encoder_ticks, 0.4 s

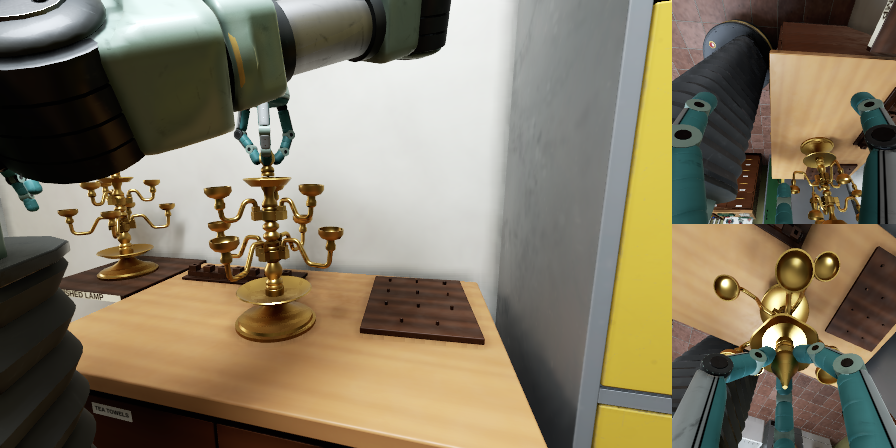R joints 136 64 -111 110 -111 129 -58, 390 -359 1218, 0 0 -100, -54 -84 0, 22, tips 0 -18 146, 17 9 146, -16 10 146. L joints 89 30 -64 106 -117 125 40, 430 73 1153, -14 -28 -95, 99 4 -15, 142, tips 0 82 147, 71 -41 147, -71 -41 147. Torso joints 430. Base. Camera -209 -340 1198, 96 -23 -18, -24 -97 -2
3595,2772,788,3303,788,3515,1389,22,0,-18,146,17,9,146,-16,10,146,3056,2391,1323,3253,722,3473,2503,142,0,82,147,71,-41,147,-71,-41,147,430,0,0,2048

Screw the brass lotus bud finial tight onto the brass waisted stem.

3543,2778,858,3300,744,3569,2100,7,0,-7,140,1,3,137,-1,-1,137,3055,2391,1324,3255,722,3473,2504,142,0,82,147,71,-41,147,-71,-41,147,430,0,0,2048
